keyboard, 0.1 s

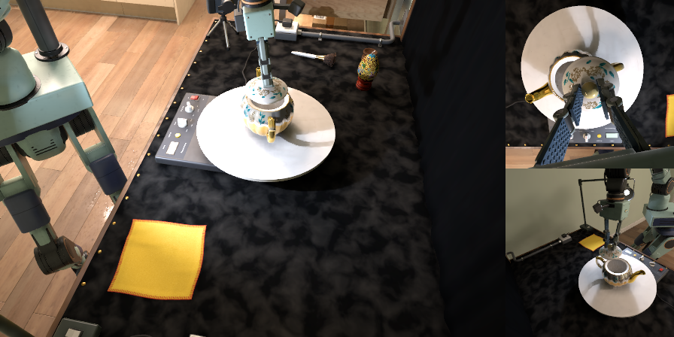R 37 515 736, 14 99 2, 4 1 -100, 26. Camera 782, 1 76 65, 100 -1 0

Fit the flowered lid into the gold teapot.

> d1 f4 w9 x26
